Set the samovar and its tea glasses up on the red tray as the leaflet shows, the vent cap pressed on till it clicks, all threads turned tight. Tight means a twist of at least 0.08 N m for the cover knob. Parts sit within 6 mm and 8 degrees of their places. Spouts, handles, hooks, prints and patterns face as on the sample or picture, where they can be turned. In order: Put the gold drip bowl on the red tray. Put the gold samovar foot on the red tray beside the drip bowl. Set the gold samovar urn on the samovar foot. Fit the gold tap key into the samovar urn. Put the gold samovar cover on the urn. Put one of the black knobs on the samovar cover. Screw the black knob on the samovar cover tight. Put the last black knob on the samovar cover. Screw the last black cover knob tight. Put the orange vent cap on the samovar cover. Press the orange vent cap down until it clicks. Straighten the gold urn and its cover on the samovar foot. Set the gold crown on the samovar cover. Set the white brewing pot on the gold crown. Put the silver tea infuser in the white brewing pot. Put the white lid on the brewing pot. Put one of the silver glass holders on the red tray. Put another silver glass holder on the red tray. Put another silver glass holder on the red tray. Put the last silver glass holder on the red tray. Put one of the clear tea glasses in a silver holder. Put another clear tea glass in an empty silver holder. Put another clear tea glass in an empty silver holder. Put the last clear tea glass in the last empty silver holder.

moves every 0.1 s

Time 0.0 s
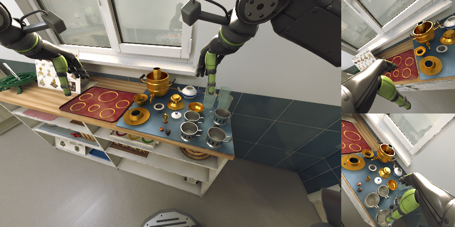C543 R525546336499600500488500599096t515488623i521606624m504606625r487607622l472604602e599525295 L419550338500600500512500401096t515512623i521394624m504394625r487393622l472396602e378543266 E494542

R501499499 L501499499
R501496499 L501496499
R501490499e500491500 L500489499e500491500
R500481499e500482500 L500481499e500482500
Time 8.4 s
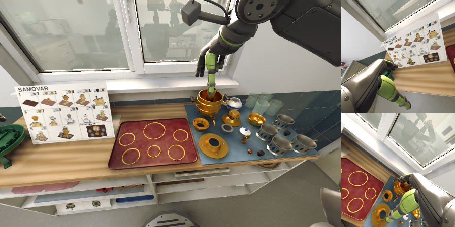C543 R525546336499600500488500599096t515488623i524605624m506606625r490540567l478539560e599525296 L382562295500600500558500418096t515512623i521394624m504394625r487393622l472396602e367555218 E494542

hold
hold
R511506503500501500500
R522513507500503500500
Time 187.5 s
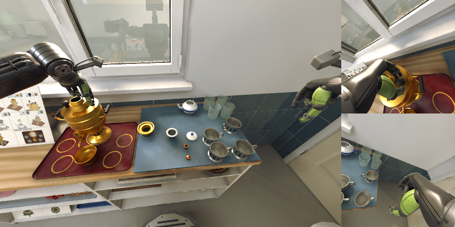C543 R600563320500600500538500593038t515510624i515584625m506543574r490540566l478539560e633556249 L411577351501600500556500417028t515474624i524432625m507432626r490460566l478460559e380539268 E494542

L501500500499501501500t500495500
L501500500499502501500i500505500m500505500
L500500499500503500500i500501500m500502499
L500500499500505500500t501492498i499503499m500504498r500499498l501500498
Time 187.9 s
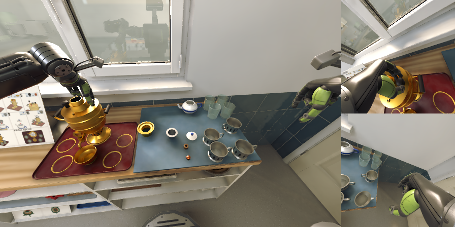C543 R600563320500600500538500593038t515510624i515584625m506543574r490540566l478539560e633556249 L411577351500600499553500415021t515471625i524436626m507436626r490460566l478460559e380539268 E494542

L500500499500516500500t501486496i499505498m499506497r500500497
L499500499500528500500t501488496r500500497l501500497
L498499499500539499500t501490497m500506498r500500497
L498499499500545499500t500491498r500500497l500500498
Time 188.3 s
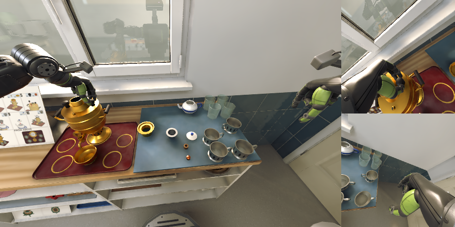C543 R600563320500600500538500593038t515510624i515584625m506543574r490540566l478539560e633556249 L411577351500600499510499401018t516470624i524437625m506436625r490460562l479460556e376542263 E494542

L498499499501548499500t500489497i499506499m500506498r500500497l500500498e493510491
L499499499501548500500t499487497m500507498r500500497l500499498
L499499500501546500500t499486496i499507498l500499498
L499499500500541500500t499487496i499506498r500499498l500499498
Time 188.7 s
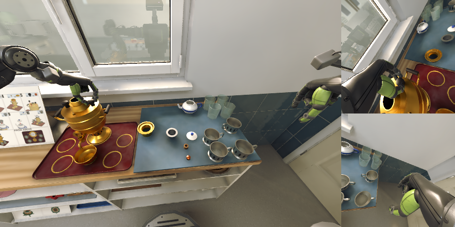C543 R600563320500600500538500593038t515510624i515584625m506543574r490540566l478539560e633556249 L411577351499600500445499417018t516470624i524437625m506437625r491460559l479459553e375547262 E494542

L499499499500533500500t499489497i499505499m500506498l500499498
L500499499501518500500t499490497i499504499m500505498r499499498l500499498
Lt499493498i499503499m500504499
L500499499500501500500t498495498i500502499m500503499r499498499
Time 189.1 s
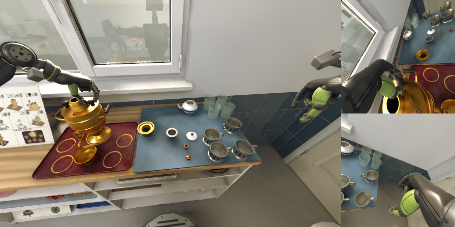C543 R600563320500600500538500593038t515510624i515584625m506543574r490540566l478539560e633556249 L411577351500600501427500431019t516470624i523437625m506436626r490459557l478458551e377548266 E494542

Lr500499500l500500501
Lt499494499r500499501
Lt499492498i499503499m500504498
Lt499490498r500499500l501500500
Lr500499499
Lt500491498m500504499l500500499
Lr500500499
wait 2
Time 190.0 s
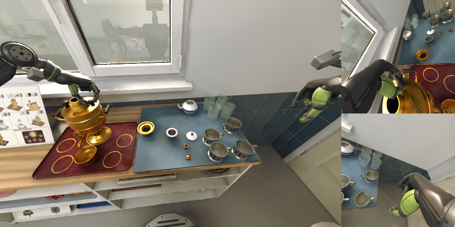C543 R600563320500600500538500593038t515510624i515584625m506543574r490540566l478539560e633556249 L411577351500600500427500431019t515470624i524437625m506436625r490457556l478458551e377548266 E494542

hold
Lt499493498
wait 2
L499499499500499500500t500496499i500501500m500502499
L499499499500497500500t500499500i500499500m500499500
L499499499500493500500t500502500i500498500m500498500e498495496
L499499499500487500500t500504500i500496500m500496500
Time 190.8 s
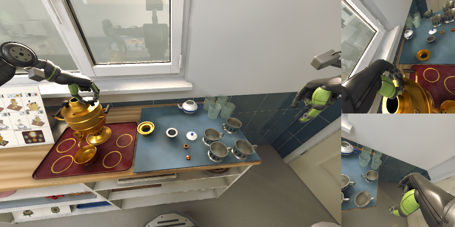C543 R600563320500600500538500593038t515510624i515584625m506543574r490540566l478539560e633556249 L411577351500600500431500428022t515472624i524436625m506435626r490457556l478458551e376547265 E494542

L499499499500473500500i500497500m500497500
L500499499500460500500t500502500r500501501l500501501
L501499499500453500500r500502504l500500503
L501499499500452500500i500499500r500501503l501502505
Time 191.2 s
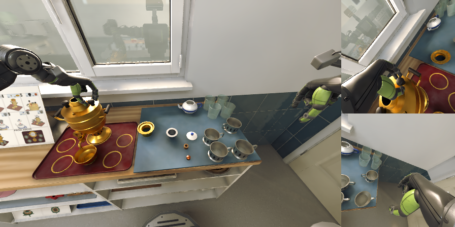C543 R600563320500600500538500593038t515510624i515584625m506543574r490540566l478539560e633556249 L411577351499600499476499403027t515475624i524433625m506432626r490458558l478459552e374545261 E494542

L501499500500451500500r500501507l501501503e507486508
L501499500500448500500r500501505l501502503
L500499500501450500500r500501505l501501503
L500499500501469500500r500500502
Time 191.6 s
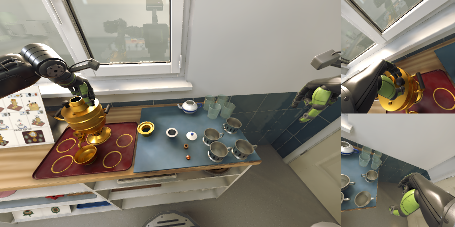C543 R600563320500600500538500593038t515510624i515584625m506543574r490540566l478539560e633556249 L411577351500600500548500412028t515475624i524432625m506432626r490460564l479461557e379540267 E494542

L500499500500489500500l500500502
Lr500500501
Ll500500501
Lt500495500i500504500m500506500
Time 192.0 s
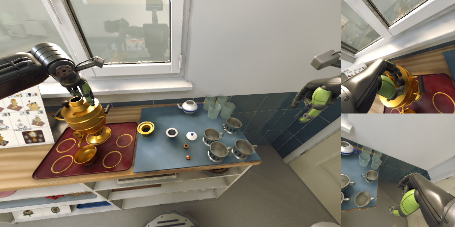C543 R600563320500600500538500593038t515510624i515584625m506543574r490540566l478539560e633556249 L411577351500600500556500417028t515475624i524432625m506432626r490460566l478461559e380539268 E494542

L499499499500501500500
L499499499500502500500t500495500i500504500
L499500498500503500500t500497499i500501500m500502499
L499500498500507500500t501491497i499503499m500504497r500500497l500499498
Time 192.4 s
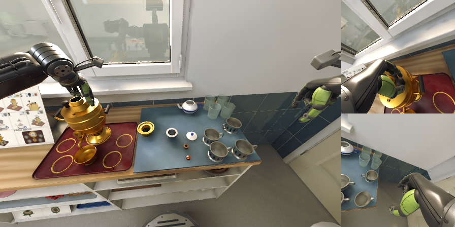C543 R600563320500600500538500593038t515510624i515584625m506543574r490540566l478539560e633556249 L411577351500600500554500416021t515471624i524435625m506436626r490460566l479461559e380539268 E494542

L499500499500519500500t501488496i499505498m500506496l501500497e492502488
L499499499500531500500t500490497m500506497r500500497l501499497
L499499499500540500500t500488497i499505499m499507498r500500497l501499498
L499499499500546499500t500486496i499507498m499508498r500500497l501500498
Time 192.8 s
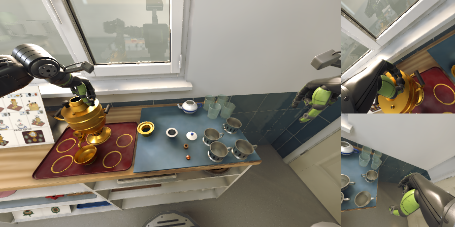C543 R600563320500600500538500593038t515510624i515584625m506543574r490540566l478539560e633556249 L411577351500600499515499401019t516470624i523436625m506436625r490460562l479460556e376542262 E494542

L498499499500548499500t501483495i499508498m500509497r500500497l500500498
L498499499501548500500r500500497l500500498
L499499500501545500500t500483495i499508498m500509497l500500498
L500499500500540500500t500485495m499508497r500499497l500499498e507503513
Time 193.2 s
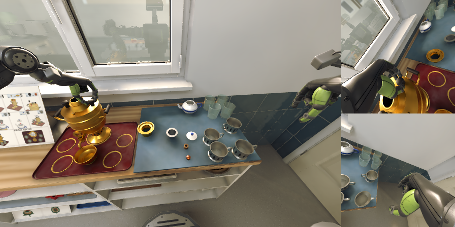C543 R600563320500600500538500593038t515510624i515584625m506543574r490540566l478539560e633556249 L411577351500600500449500414018t516469624i523436625m507437625r490460559l479460553e375547262 E494542

L500499499500530500500t499486496i499507498l500499498
L500499499501515500500t499487496i499506498m500507497
Lt499488496r499499499l500499499
Lt499488497m500506498
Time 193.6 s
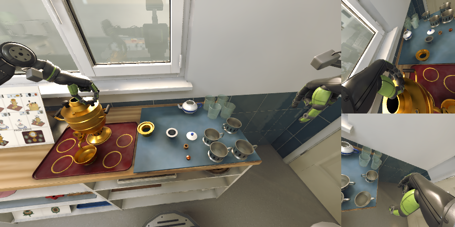C543 R600563320500600500538500593038t515510624i515584625m506543574r490540566l478539560e633556249 L411577351500600500427500431018t516470624i523436625m506437625r490459557l478459551e377547265 E494542

Li500505499r500498499
Lt500493498i500503499m500503499r500499500
L500499499499499500500t500499500i500501500m500501500r500501500
L500498499499496500500t500502500i499498500m500498500
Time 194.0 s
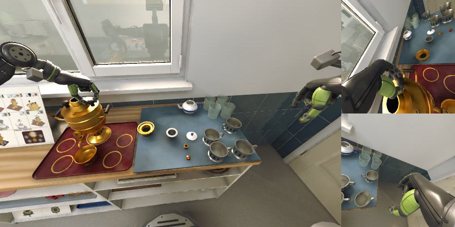C543 R600563320500600500538500593038t515510624i515584625m506543574r490540566l478539560e633556249 L411577351500600500428500431019t515470624i524436625m506436626r490458556l478458551e377547266 E494542

L500498499500492500500t500503500i499496500m500497500
L500499499500482500500i500497500
L500499499500467500500i500499500
L500499499500456500500t500501500m500498500r500500503l501502502
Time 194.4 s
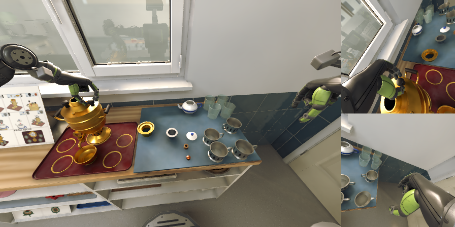C543 R600563320500600500538500593038t515510624i515584625m506543574r490540566l478539560e633556249 L411577351500600499450499413025t515473624i523433625m506433626r490459556l478458551e375546262 E494542

L501499499501452500500t500501500i500499500r500501504l500501502
L501499500500452500500r500501507l500502505e504486502
L501499500500450500500t500501500
L501499500500447500500r500500504
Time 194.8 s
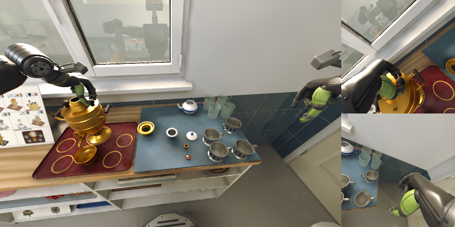C543 R600563320500600500538500593038t515510624i515584625m506543574r490540566l478539560e633556249 L411577351500600499519499402027t515474624i523432625m506432626r490460563l478461556e376541262 E494542

L500499500501457500500l501500502
L500499500501478501500r500500502
Ll500500502
L499499499499499500500l500500502
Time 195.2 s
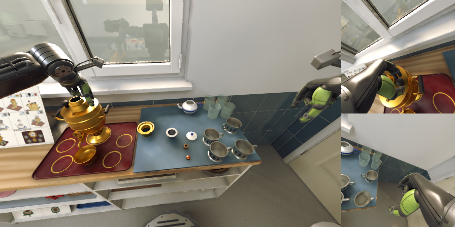C543 R600563320500600500538500593038t515510624i515584625m506543574r490540566l478539560e632556249 L411577351500600501555501417028t515474624i523432625m506432626r490460566l479461558e380538268 E494542

hold
hold
L500500499500501500500t500496500i500504500m500506499
L500500499500502499500
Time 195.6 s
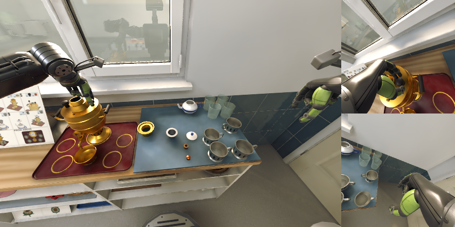C543 R600563320500600500538500593038t515510624i515584625m506543574r490540566l478539560e633556249 L411577351500600500555500416023t515473624i523434625m506435625r490460566l479461559e380538268 E494542

L499500499500503499500t500496500i500504500m500504500
L499500499500506500500i500501500m500501500e498498496
L499500499500517500500t501491497i500503499m500504498r500499498l500500498
L499499499500530500500t501485495i499505498m500507497r500500497l501500497
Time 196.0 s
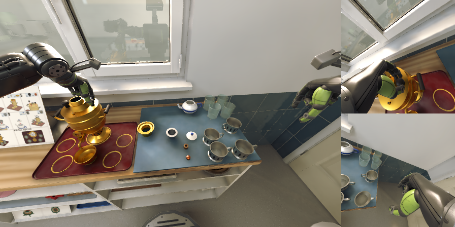C543 R600563320500600500538500593038t515510624i515584625m506543574r490540566l478539560e632556249 L411577351500600499538499408019t516470624i523437625m506436625r490460565l479461558e378539266 E494542

L499499499500540500500t501487496r500500497
L498499499500546499500t500487497i499506499m500508498r500500497l501499497
L498499499500547499500t500485496i499507498m499509497r500500497
L498499500501547500500t500483495r500500497l500500498e498508499
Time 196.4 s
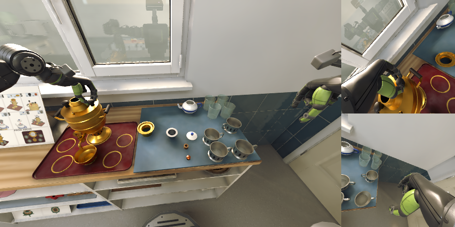C543 R600563320500600500538500593038t515510624i515584625m506543574r490540566l478539560e633556249 L411577351500600499473499404018t516470624i523437625m506437625r490460561l479460555e375544261 E494542

L499499500501546500500t500484495r500500497l500500498
L499499500500541499500t499486496i500505499m500507497l500500498
L500499499500531499500t499487496r500499497l500499498
L500499499500517500500
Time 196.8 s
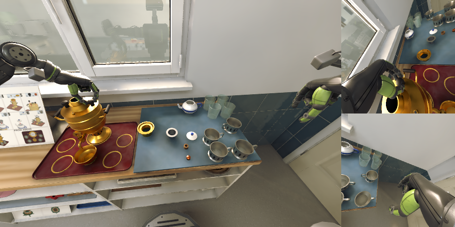C543 R600563320500600500538500593038t515510624i515584625m506543574r490540566l478539560e633556249 L411577351500600500428500430018t516470624i524437625m506437625r490459558l479460552e376547265 E494542

Lt498490497i499504499m500506498l500499499
Lt498493498i499502499m501504498r499499499l500499499
Lt498494498
Lt499496499i500501500m500503499r500499500
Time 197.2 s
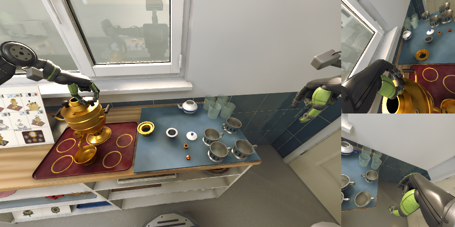C543 R600563320500600500538500593038t515510624i515584625m506543574r490540566l478539560e633556249 L411577351500600499427499431019t515470624i523437625m506436625r490459556l478458551e377547266 E494542

L500499499501499500500t500499500m499501500r501500500
L500499499501496500500t501501500i500499500m499499500r501501500l500501501
L499499499500491500500t501503500i500496500m500496500
L499499499500483500500m500497500
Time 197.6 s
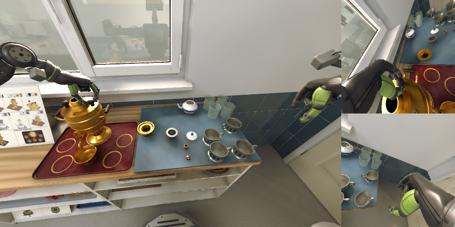C543 R600563320500600500538500593038t515510624i515584625m506543574r490540566l478539560e633556249 L411577351500600500434500425024t516473624i524435625m506433625r491459557l478459552e376547265 E494542

L500499499500469500500m500498500r500500501e494491487
L500499499500459500500t499501500i500498500m500499500r499500504l500500502
L500498499501455500500r499501504l501501505
L501499500500454500500r499500506
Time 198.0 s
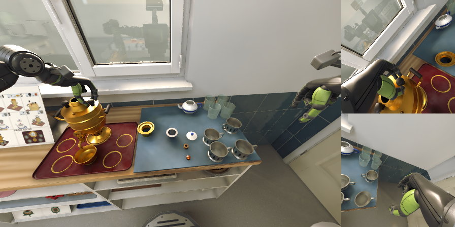C543 R600563320500600500538500593038t515510624i515584625m506543574r490540566l478539560e633556249 L411577351500600500488500401027t515474624i524432625m506432625r490460561l478460555e374543260 E494542

L501499500500452500500m501500500r500500504l500500503
L501500500500448500500r500499503l500500502
L500499500500452500500r500500502l500500502e518484523
L500498500500472500500r500500502
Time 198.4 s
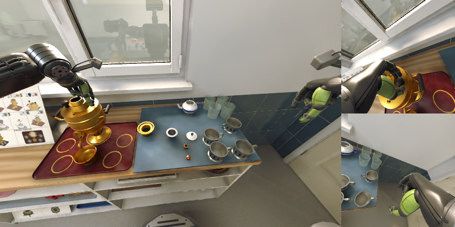C543 R600563320500600500538500593038t515510624i515584625m506543574r490540566l478539560e633556249 L411577351500600500553500415027t515474624i524432625m507432625r490460565l478460559e379538267 E494542

hold
L499500499500499500500l501501501
hold
hold
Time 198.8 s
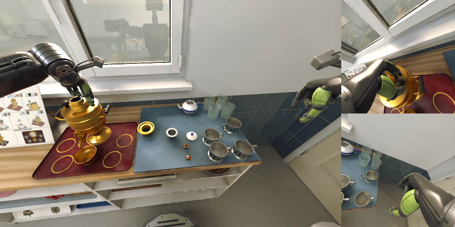C543 R600563320500600500538500593038t515510624i515584625m506543574r490540566l478539560e633556249 L411577351500600500556500417027t515474624i524432625m507432625r490460566l479461560e380537268 E494542

hold
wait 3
L499500499t500496500i500504500m500505500
L499500499500502500500
L499500499500503500500t500496500i500504500
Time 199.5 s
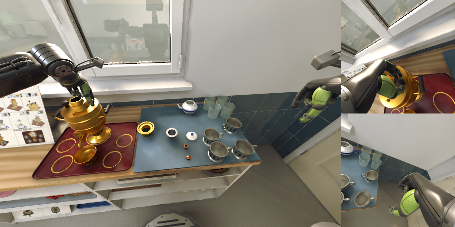C543 R600563320500600500538500593038t515510624i515584625m506543574r490540566l478539560e633556249 L411577351500600500554500416021t515471624i524435625m507435626r490460566l479461560e380537268 E494542

L500500499500506500500t500497499i500501500m500502499
L500500499500517500500t500491498i499503499m499505498r500500498l500500498
L499500499500529500500t501487496i499505498m499507497r500500497
L498499499500539500500r500500497l501500497
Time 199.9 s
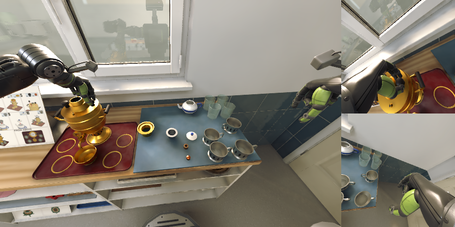C543 R600563320500600500538500593038t515510624i515584625m506543574r490540566l478539560e632556249 L411577351499600499526500403018t516469624i523437625m506436625r490460564l479461558e377540264 E494542

L498499499500545499500t500486495i500505498m500507497r500500497
L498499499500548499500t500485495i499506498m500508497r500500497l501499497e493511491
L498499500501548499500t499484495i499507498r500500497
L499499500501545499500t499483495i499508498m500510497r500500497l500500498
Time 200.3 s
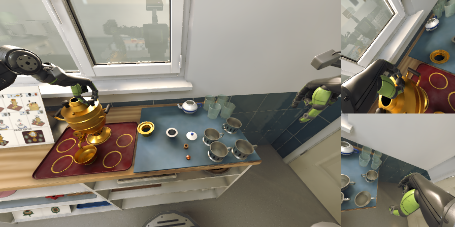C543 R600563320500600500538500593038t515510624i515584625m506543574r490540566l478539560e633556249 L411577351500600500458500409018t517469624i523437624m506436625r490460560l479460555e374545261 E494542

L499499500501540500500r500499497l500500498
L500499500500531500500l500500498e508501515
L500499500500517500500t499485495i499506498m500508496r500499498l500499498
Lt498486496m500507497
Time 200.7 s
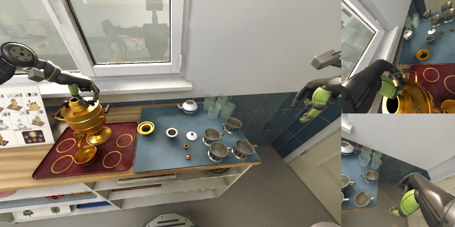C543 R600563320500600500538500593038t515510624i515584625m506543574r490540566l478539560e633556249 L411577351500600500428500431018t516469624i524437625m506437625r490459557l479460552e377546265 E494542

Lt498490497i499503499m500505498r499499498l500499499
Lt498492498i499502500m500505499l500499499
Lt499495499i500502500m500503499r500499500
L499498499500499500500t500499500i500501500m500501500r501500501l500501500
L499498500500496499500t500501500i500499500m500499500r501501501l500501501
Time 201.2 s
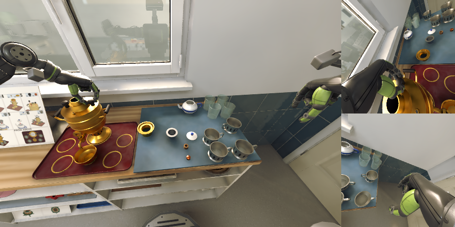C543 R600563320500600500538500593038t515510624i515584625m506543574r490540566l478539560e633556249 L411577351500600500428500430020t516470624i524437625m506436626r490458557l478459551e377546265 E494542

L499499500500492499500t500503500i500497500m500497500
L499499499500483500500
L500499499500469501500
L501499499500459500500m500499500r500501502l501500502
